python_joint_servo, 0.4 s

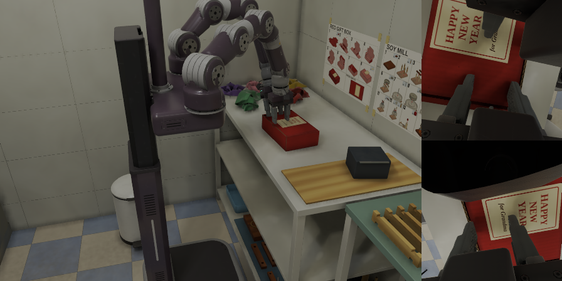R joints -39 66 3 78 -5 30 -51, 450 119 93, 7 1 -100, 99 7 7, 48. L joints 15 46 34 80 48 33 -143, 456 203 85, 4 -40 -91, -100 -10 0, 51. Torso joints 829. Base. Camera -143 -1238 768, 18 87 -47, 97 -22 -3
right.servo_j([-0.686, 1.144, 0.059, 1.357, -0.081, 0.525, -0.891])
right.gripper.move(0.048)
left.servo_j([0.261, 0.809, 0.602, 1.395, 0.838, 0.570, -2.504])
left.gripper.move(0.051)
torso.move(0.829)
base.move(0.000, 0.000, 0.000)

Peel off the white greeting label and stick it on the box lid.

right.servo_j([-0.621, 1.337, -0.044, 1.064, -0.001, 0.783, -1.024])
right.gripper.move(0.010)
left.servo_j([0.260, 0.822, 0.596, 1.390, 0.826, 0.573, -2.489])
